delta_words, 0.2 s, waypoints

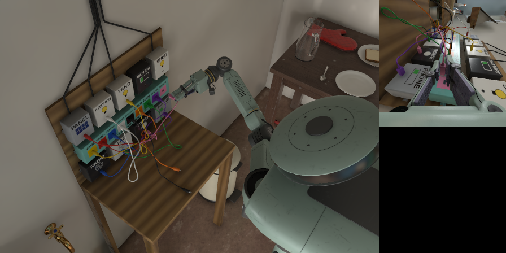R -53 1062 1056, -80 17 -57, -12 -98 -14, 11. Base. Camera 1250, 0 77 64, 100 0 0

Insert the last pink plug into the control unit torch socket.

R left 17 up 2 away 17 tipnear 8 ccw 4 tipleft 6 close 11 B500500500
